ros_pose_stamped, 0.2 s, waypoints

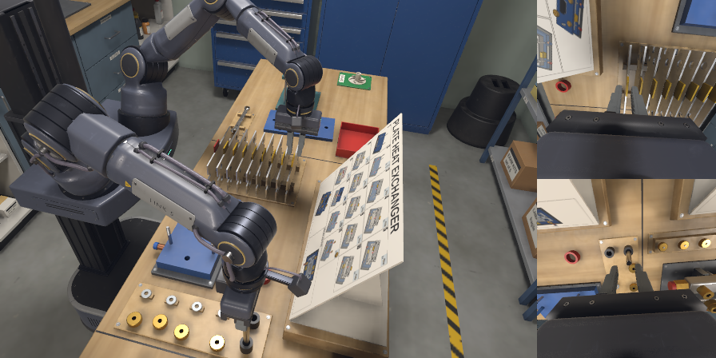R 573 -440 131, -1 0 -100, 0 -100 0, 30. L 569 42 137, 0 0 -100, -100 0 0, 16. Base. Camera 668 -753 756, -15 72 -67, 97 24 4
right_pose: {position: {x: 0.5727, y: -0.4398, z: 0.1312}, orientation: {x: -1.000, y: -0.002, z: 0.005, w: 0.001}}
right_gripper: {position: 0.0300}
left_pose: {position: {x: 0.5691, y: 0.0422, z: 0.1374}, orientation: {x: -0.708, y: 0.707, z: 0.000, w: 0.001}}
left_gripper: {position: 0.0159}
base: {forward: 0.0000, left: 0.0000, turn_left: 0.000}

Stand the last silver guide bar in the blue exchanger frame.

right_pose: {position: {x: 0.5768, y: -0.4450, z: 0.1300}, orientation: {x: -1.000, y: -0.002, z: 0.003, w: -0.002}}
left_pose: {position: {x: 0.5690, y: 0.0423, z: 0.1375}, orientation: {x: -0.708, y: 0.707, z: 0.000, w: 0.000}}
base: {forward: 0.0001, left: 0.0000, turn_left: 0.000}
